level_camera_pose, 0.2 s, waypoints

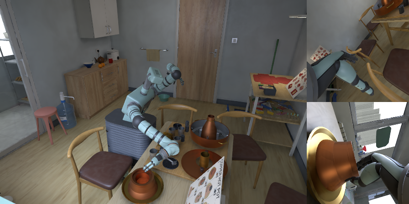R -48 830 851, -70 71 -7, -43 -50 -75, 27, tips 10 22 104, 18 59 105, 4 64 105. L 261 683 1948, 0 100 1, -88 0 47, 81, tips 13 10 103, 18 -89 104, 3 -90 105. Base. Camera 1658, -1 42 91, 100 1 0
R488708463430571493457450425027t500500500i500500500m500500500 L565671737500600501412500547081t500500500i500500500m500500500 B500500500

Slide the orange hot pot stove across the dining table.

R488708463430571493457450425028t502498501m500496500
